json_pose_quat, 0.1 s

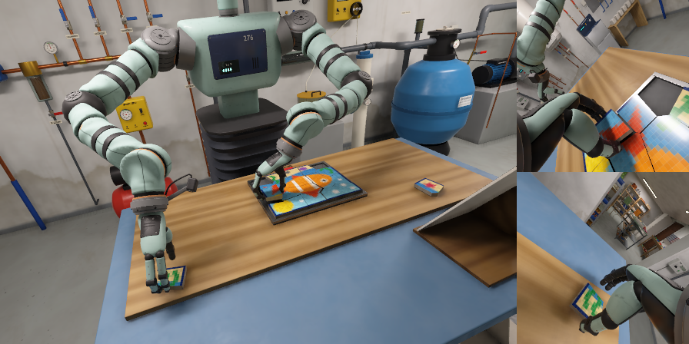R 592 -327 45, 0 0 -100, 97 -24 0, 63, tips 13 1 105, 18 77 106, 3 77 105. L 437 -55 49, 0 0 -100, -1 100 0, 42, tips 12 -11 104, 18 -65 106, 3 -66 105. Base. Camera 999 -242 434, -85 24 -48, 33 94 -10
{"right": {"position": [0.592, -0.327, 0.045], "rotation": [0.000, -0.787, -0.617, 0.000], "gripper": 0.063, "thumb": [0.013, 0.001, 0.105], "index": [0.018, 0.077, 0.106], "middle": [0.003, 0.077, 0.105]}, "left": {"position": [0.437, -0.055, 0.049], "rotation": [0.001, 0.003, -1.000, 0.001], "gripper": 0.042, "thumb": [0.012, -0.011, 0.104], "index": [0.018, -0.065, 0.106], "middle": [0.003, -0.066, 0.105]}, "base": [0.000, 0.000, 0.000]}

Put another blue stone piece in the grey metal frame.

{"right": {"position": [0.592, -0.327, 0.043], "gripper": 0.062, "thumb": [0.013, 0.004, 0.105], "index": [0.018, 0.075, 0.106], "middle": [0.003, 0.075, 0.105]}, "left": {"position": [0.437, -0.055, 0.048], "rotation": [0.004, 0.003, -1.000, 0.000], "gripper": 0.027, "thumb": [0.012, -0.016, 0.104], "index": [0.018, -0.061, 0.105], "middle": [0.003, -0.065, 0.105]}}
